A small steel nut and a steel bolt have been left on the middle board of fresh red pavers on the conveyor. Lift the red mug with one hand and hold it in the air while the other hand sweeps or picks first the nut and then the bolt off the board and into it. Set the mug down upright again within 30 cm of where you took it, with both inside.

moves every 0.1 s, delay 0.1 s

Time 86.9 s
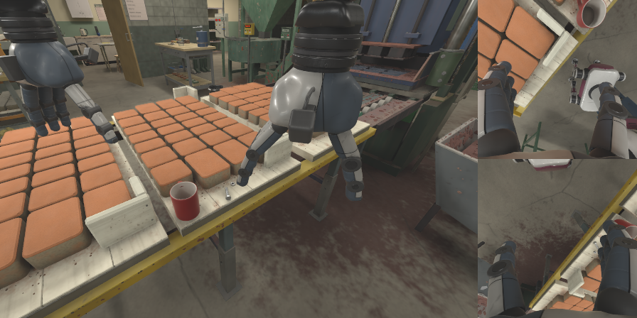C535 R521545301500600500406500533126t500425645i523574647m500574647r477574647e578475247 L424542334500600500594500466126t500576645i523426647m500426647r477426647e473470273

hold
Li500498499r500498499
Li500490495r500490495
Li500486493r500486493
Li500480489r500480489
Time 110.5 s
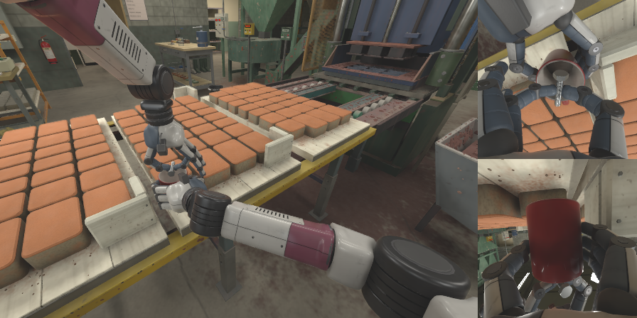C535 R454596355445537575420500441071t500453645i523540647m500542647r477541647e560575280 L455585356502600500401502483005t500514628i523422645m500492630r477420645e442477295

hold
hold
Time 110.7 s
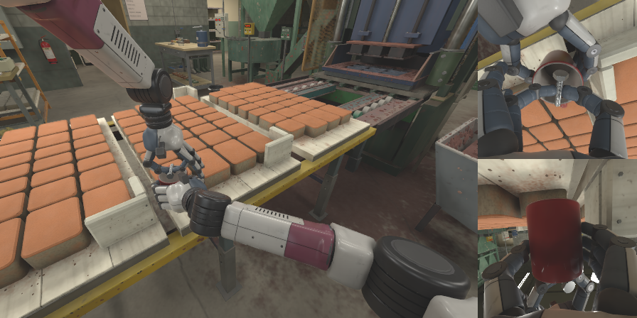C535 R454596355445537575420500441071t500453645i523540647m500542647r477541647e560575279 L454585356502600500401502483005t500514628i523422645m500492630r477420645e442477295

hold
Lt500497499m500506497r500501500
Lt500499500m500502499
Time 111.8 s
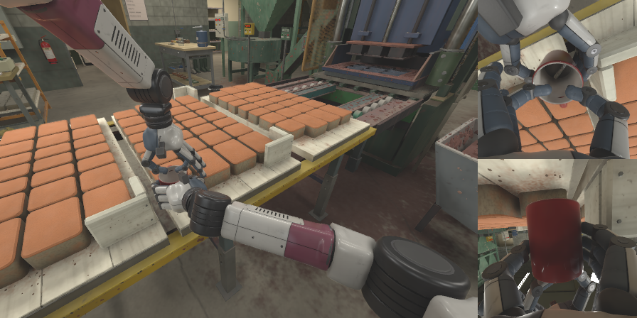C535 R454596355445537575420500441071t500453645i523540647m500542647r477541647e560575280 L455585356502600500401502483022t500521628i523409638m500482631r477409639e443477295

Li500491493r500491493
Lt500500501r500494495
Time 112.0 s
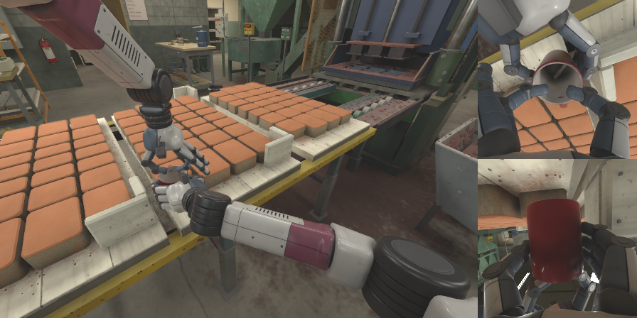C535 R454596355445537575420500441071t500453645i523540647m500542647r477541647e560575280 L454585356502600500401502483023t500521628i523405635m500480631r477404634e443477295

hold
Li500499499
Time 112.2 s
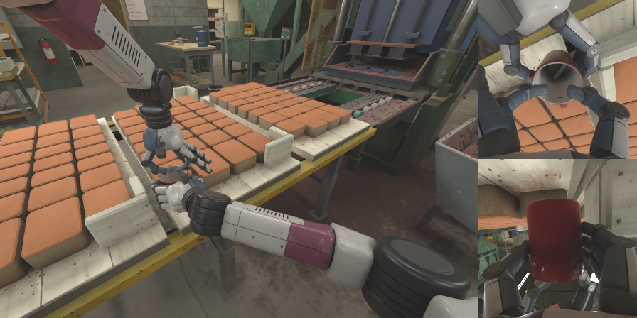C535 R454596355445537575420500441071t500453645i523540647m500542647r477541647e560575280 L455586356501600500401501483024t500522629i523398630m500480631r477398630e443477295

Lr500497497
Lr500497498
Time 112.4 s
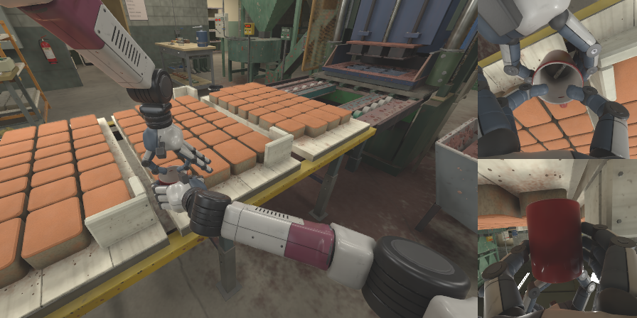C535 R454596355445537575420500441071t500453645i523540647m500542647r477541647e560575280 L455586356501600500401501483024t500522629i523398630m500480631r477401632e443477295

hold
Lr500497497
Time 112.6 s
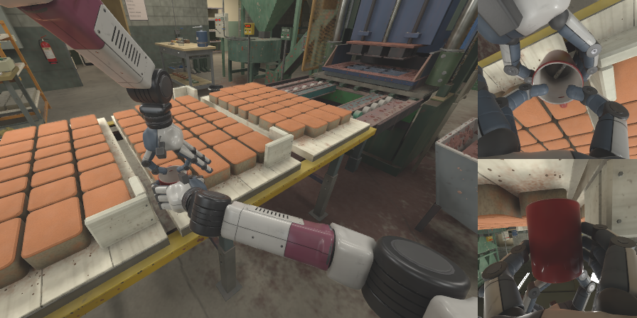C535 R454596355445537575420500441071t500453645i523540647m500542647r477541647e560575280 L455586356501600500401501483024t500522629i523398629m500480631r477399631e443477295

R502499501 L500498500t500509500m500492500
R506500503 L500495500t500512500m500488500r500499499
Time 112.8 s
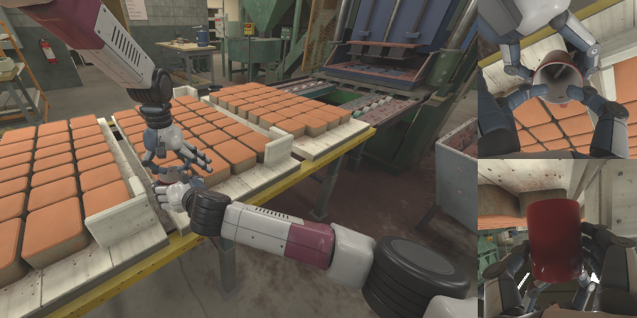C535 R454596355445537575420500441071t500453645i523540647m500542647r477541647e560575280 L454585356501600500401501483024t500522629i523398629m500480631r477398630e443477295

R513502507 L501488501
R520506512 L502480502
